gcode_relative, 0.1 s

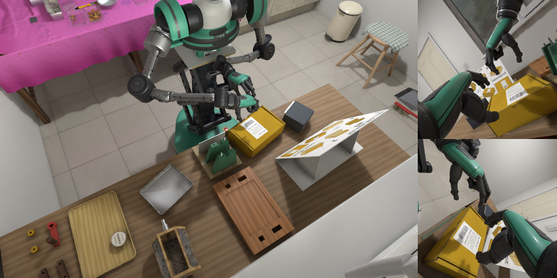R 451 -48 984, 27 24 -93, -23 96 18, 70, tips 14 4 123, 25 88 126, 6 89 126, -10 41 64, -21 39 58. L 348 20 953, 69 14 -71, -69 -15 -71, 68, tips 15 -5 125, 24 -89 126, 6 -88 126, -10 -40 66, -22 -39 59. Base. Camera 969 -570 1883, -46 29 -84, 49 87 3

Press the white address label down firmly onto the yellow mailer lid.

T1 G91 G1 X0.0 Y0.0 Z0.0 A0.0 B0.0 C0.0 S71.1
T1 M100 (ring) 0.0 -1.0 0.2
T1 M100 (little) -0.7 0.1 1.3
T2 G91 G1 X-0.3 Y1.1 Z2.6 A0.0 B0.0 C0.0 S69.1
